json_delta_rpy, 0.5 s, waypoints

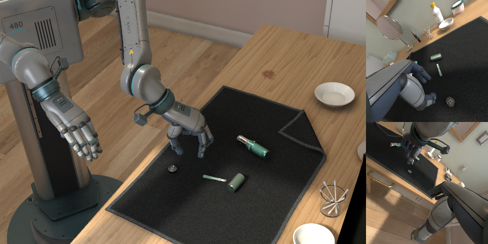R 499 0 100, 0 0 -100, 89 45 0, 93, tips 15 -10 122, 21 103 119, 4 105 123, -13 105 119, -28 101 98. L 606 237 54, 1 0 -100, -53 -85 0, 36, tips 15 -22 122, 24 -73 123, 6 -73 123, -9 -32 78, -19 -32 70. Camera 1524 -170 961, -71 30 -63, 43 90 -5

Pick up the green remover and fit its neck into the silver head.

{"right": {"position": {"x": -0.1, "y": -0.1, "z": 0.0}}, "left": {"position": {"x": 8.9, "y": 94.0, "z": 9.5}, "rotation": {"roll": 0.0, "pitch": -0.2, "yaw": 34.2}, "grip": 0.39, "thumb": {"thumb_x": 0.1, "thumb_y": 0.4, "thumb_z": 0.0}, "index": {"index_x": 0.0, "index_y": 0.0, "index_z": -0.1}, "middle": {"middle_x": 0.0, "middle_y": -0.2, "middle_z": 0.0}, "ring": {"ring_x": -0.1, "ring_y": 0.1, "ring_z": -0.3}, "little": {"little_x": 0.6, "little_y": -0.3, "little_z": 0.4}}}
